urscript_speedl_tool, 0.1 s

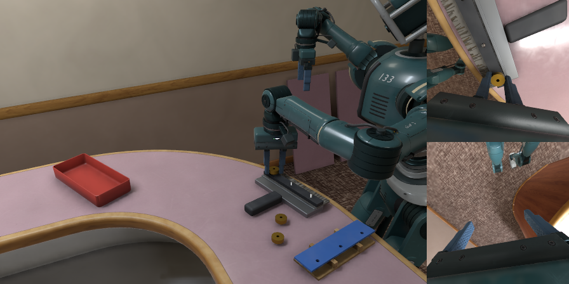R 295 413 1250, 0 100 0, -5 0 -100, 110. L 144 544 893, -1 100 1, -100 -1 2, 28. Base. Camera 590, -2 45 89, 100 5 0

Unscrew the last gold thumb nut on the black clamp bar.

speedl(in_tool([0.000, 0.000, 0.000, 0.00, 0.00, 0.00]), a=5) # right
rq_move(0) # right
speedl(in_tool([0.000, 0.000, 0.000, 0.00, 0.00, -0.25]), a=5) # left
rq_move(162) # left
set_base([0.000, 0.000, 0.00])
